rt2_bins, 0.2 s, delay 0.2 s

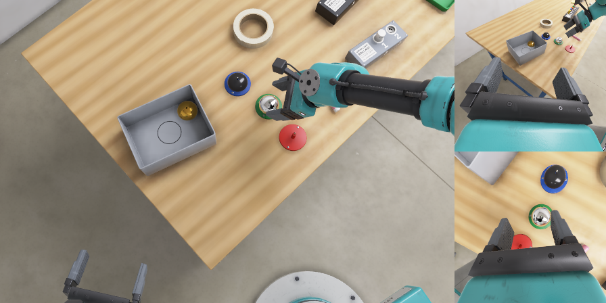R 695 -162 104, 44 46 -77, 73 -68 1, 68. L 529 305 272, 72 -63 -28, -68 -72 -12, 94. Camera 427 122 977, 24 -13 -96, -51 -86 -2

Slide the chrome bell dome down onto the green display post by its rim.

0 118 127 137 128 128 128 69 128 128 128 128 128 128 0
